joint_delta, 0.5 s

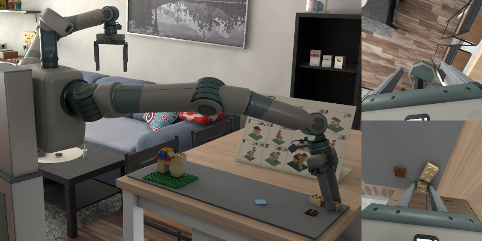R joints -63 115 20 40 -62 58 -131, 508 -939 920, 5 -34 -94, 99 15 0, 46. L joints 124 48 -93 105 -62 105 -84, 518 267 1204, 0 0 -100, 58 -82 0, 128. Torso joints 675. Base. Camera -783 -1595 1546, 67 70 -26, 73 -69 1

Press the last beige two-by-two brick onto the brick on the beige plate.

R516514484492498530552454 B500500500
